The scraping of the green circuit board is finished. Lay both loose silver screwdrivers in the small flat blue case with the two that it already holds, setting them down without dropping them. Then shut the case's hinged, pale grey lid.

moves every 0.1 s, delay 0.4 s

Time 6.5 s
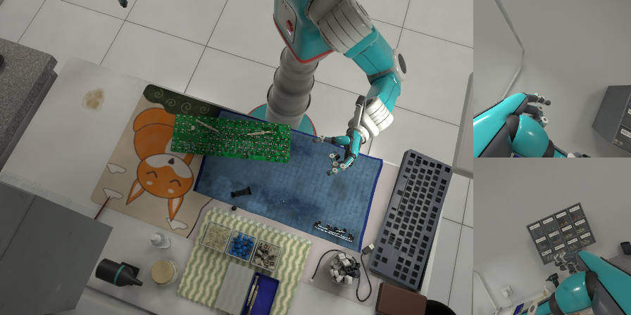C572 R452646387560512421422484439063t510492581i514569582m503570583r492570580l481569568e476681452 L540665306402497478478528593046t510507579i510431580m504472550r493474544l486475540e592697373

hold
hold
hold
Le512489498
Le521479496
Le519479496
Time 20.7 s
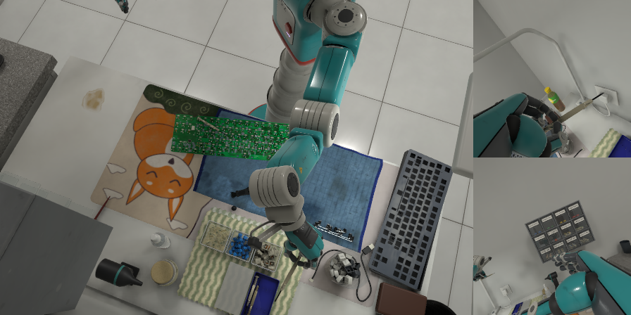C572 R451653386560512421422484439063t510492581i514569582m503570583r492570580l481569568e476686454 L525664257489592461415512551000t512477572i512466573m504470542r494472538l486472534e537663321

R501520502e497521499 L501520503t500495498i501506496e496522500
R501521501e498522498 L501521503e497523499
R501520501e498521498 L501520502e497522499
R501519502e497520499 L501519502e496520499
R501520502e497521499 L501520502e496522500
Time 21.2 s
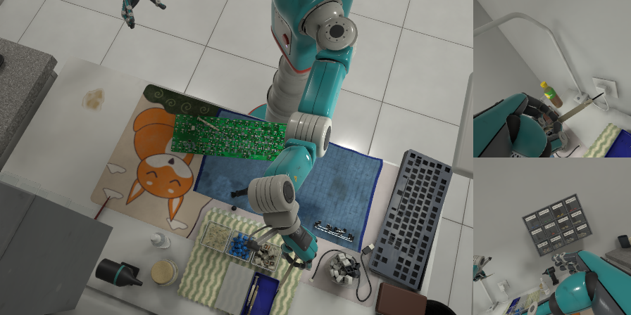C572 R451663386560512421422484439063t510492581i514569582m503570583r492570580l481569568e476695454 L525675257490592461415512551000t512477572i512466573m504470542r494472538l486472534e536673320

R501522502e498523498 L501522503e496524499
R501522501e498522498 L501521502e496523499
R501520501e497521499 L501519502e496521499
R501521501e497522499 L501520502e496523499
R501522502e497523499 L501522503e496525499
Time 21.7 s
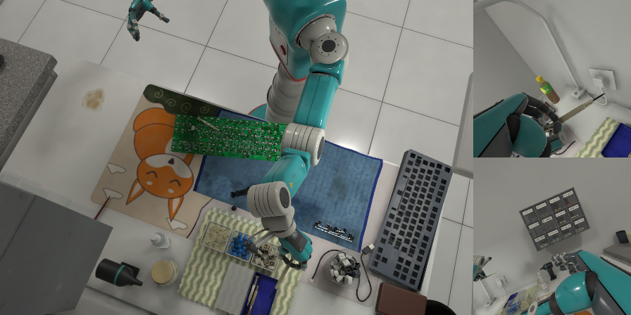C572 R451675386560512421422484439063t510492581i514569582m503570583r492570580l481569568e475707455 L525686257490592461415512551000t511477572i512466573m504470542r494472538l486472534e536685320

R501521502e497522498 L501521502e496524499
R501521501e497522498 L501521502e496523499
R501521501500500499500e497522498 L501521502e496523499
R501521502e497522499 L501521502e496523499
R501521502500500500500e497522499 L501521502e496523499
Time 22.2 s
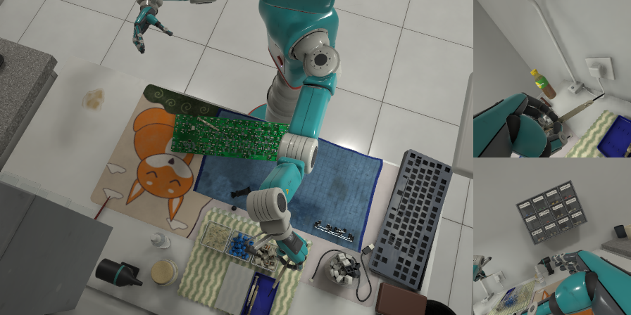C572 R451688386560512421422484439063t510492581i514569582m503570583r492570580l481569568e474721455 L525699257490592461415512551000t511477572i512466573m504470542r494472538l486472534e535701319

R501520501e497522498 L501520502e496523499
R501520501e497522498 L501520502e495523499
R501520502e497522499 L501520502e495523499
R501521502e497522499 L501521502e495523499
R501520501e497522499 L501520502e495522499
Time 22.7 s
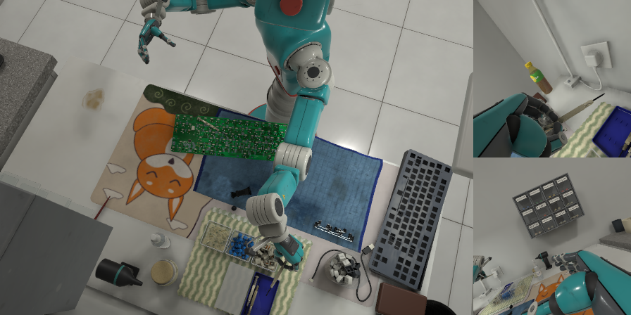C572 R451699386560512421422485439063t510492581i514569582m503570583r492570580l481569568e473733456 L525710257490592461415512551000t511477572i512466573m504470542r494472538l486472534e534714318

R501520501e497521499 L501519502e495522499
R501518501e496521499 L501518502e495521499
R501515502e495519498 L501515502e494519499
R501510502e495515498 L502510502e494514499
R502506502e497509498 L502506502e495508500
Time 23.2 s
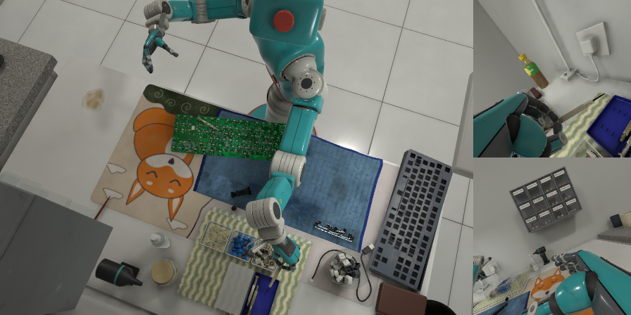C572 R451710386560512421422485439063t510492581i514569582m503570583r492570580l481569568e472744456 L525721257490592461415512551000t511477572i512466573m504470542r494472538l486472534e532726318

R502502501499500501500e499504498 L501502502e496503501
L501500502500500501500
R501500501500500500500
hold
hold
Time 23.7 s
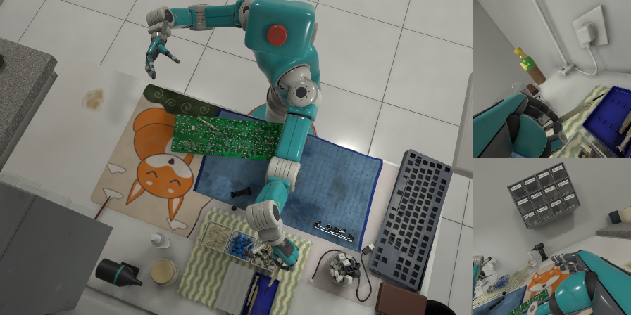C572 R451716387560512421422485439063t510492581i514569582m503570583r492570580l481569568e471750456 L526727257490592461415512551000t511477572i512466573m504470542r494472538l486472534e531733317

L498506494501499505500
L495511487503497510500
L493514484504497513500
L493515483503497513500
L493517484503497512500
